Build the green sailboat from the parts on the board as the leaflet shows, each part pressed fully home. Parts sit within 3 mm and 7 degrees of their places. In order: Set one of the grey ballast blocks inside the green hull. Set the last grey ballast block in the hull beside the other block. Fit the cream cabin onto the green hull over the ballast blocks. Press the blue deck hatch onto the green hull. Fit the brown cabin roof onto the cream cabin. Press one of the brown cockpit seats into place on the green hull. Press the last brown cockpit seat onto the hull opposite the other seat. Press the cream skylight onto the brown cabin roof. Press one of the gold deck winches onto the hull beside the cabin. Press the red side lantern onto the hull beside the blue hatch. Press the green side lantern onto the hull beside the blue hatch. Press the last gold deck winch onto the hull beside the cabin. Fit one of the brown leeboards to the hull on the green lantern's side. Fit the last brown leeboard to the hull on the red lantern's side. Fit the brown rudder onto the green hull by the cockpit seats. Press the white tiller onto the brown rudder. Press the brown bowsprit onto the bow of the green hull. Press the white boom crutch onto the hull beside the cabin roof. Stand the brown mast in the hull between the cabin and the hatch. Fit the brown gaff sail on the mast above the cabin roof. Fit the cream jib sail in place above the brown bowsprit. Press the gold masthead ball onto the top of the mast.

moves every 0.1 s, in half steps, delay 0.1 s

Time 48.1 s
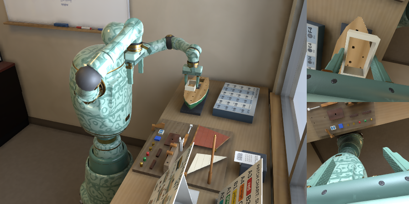C530 R479632536500600500468501405110e440607484 L557694643499600499405500532057e521645707

L541510600
L538516595
L535520589
L530526573
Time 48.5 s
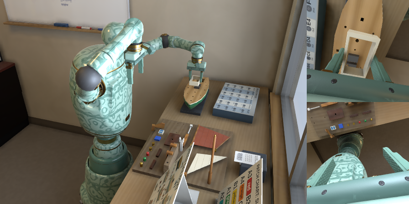C530 R479632536500600500468501405110e440607484 L565697662499600500405500532057e514647715

L524530560
L517534544
L512532531
L507528518
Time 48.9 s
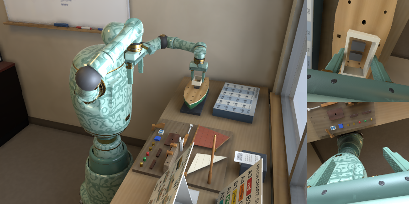C530 R479632536500600500468500405110e440607484 L569703672499600500405499532057e512649717

L502522509
L500512502
hold
hold
